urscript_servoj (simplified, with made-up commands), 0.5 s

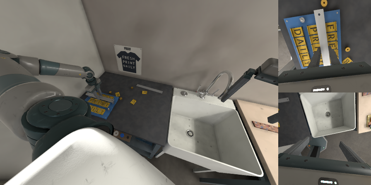R joints 115 36 -93 114 -67 92 -102, 504 -138 416, 0 0 -100, 0 -100 0, 128. L joints 65 101 -100 108 -97 55 120, 300 659 61, 0 0 -100, 93 36 0, 31. Torso joints 863. Base. Head 39 48. Camera 115 52 706, 52 42 -75, 63 -78 0
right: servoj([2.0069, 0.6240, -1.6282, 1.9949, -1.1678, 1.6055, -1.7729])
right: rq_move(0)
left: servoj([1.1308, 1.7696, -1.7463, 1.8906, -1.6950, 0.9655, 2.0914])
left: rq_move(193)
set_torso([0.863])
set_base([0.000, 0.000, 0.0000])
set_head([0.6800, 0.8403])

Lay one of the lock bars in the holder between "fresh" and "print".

left: servoj([1.1137, 1.7495, -1.7686, 1.8724, -1.7049, 0.9261, 2.1009])
left: rq_move(215)
set_base([0.000, 0.000, 0.0001])
